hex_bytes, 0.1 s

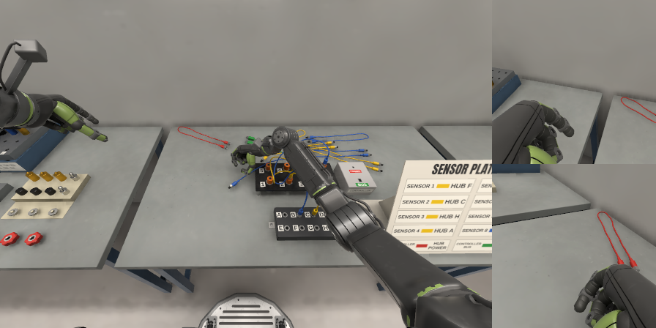R -26 545 457, -36 88 -31, -65 0 76, 13, tips 18 27 107, 17 67 108, 7 44 74, -10 40 66, -21 39 60. L -361 283 369, 36 88 30, 64 -1 -76, 48, tips 15 -4 124, 15 -90 125, 7 -44 75, -10 -40 66, -21 -39 59. Base. Head 0 48. Camera 619, 0 75 67, 100 0 0

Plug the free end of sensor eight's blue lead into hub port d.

7F77FC8188128107FADC28008008008008008008008008008008008008008008008008008008008008007F7800800800800800800800800800800800800800800800800800800800800
